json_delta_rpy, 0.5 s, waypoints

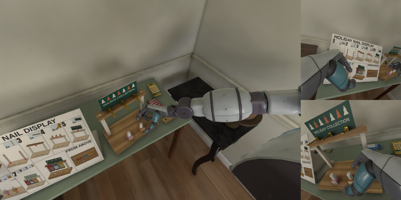R 507 -135 858, -18 74 -65, 98 19 -5, 46, tips 22 12 153, 21 104 155, 9 54 92. L 343 427 963, 10 -76 -64, -99 -13 0, 15, tips 22 -33 153, 23 -84 155, 9 -54 93. Base. Camera 140 -30 1510, 60 -25 -76, -38 -92 0

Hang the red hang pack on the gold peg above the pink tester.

{"right": {"position": {"x": 3.4, "y": -14.7, "z": 15.0}, "grip": 0.41, "thumb": {"thumb_x": 0.3, "thumb_y": -1.6, "thumb_z": 0.0}, "index": {"index_x": 0.1, "index_y": 1.2, "index_z": 0.0}, "middle": {"middle_x": 0.0, "middle_y": 0.1, "middle_z": -0.2}}, "left": {"position": {"x": 0.2, "y": 0.1, "z": -0.2}, "thumb": {"thumb_x": -0.8, "thumb_y": 0.1, "thumb_z": 0.0}, "index": {"index_x": -0.5, "index_y": 0.8, "index_z": -0.7}, "middle": {"middle_x": -0.8, "middle_y": -0.1, "middle_z": 0.3}}}
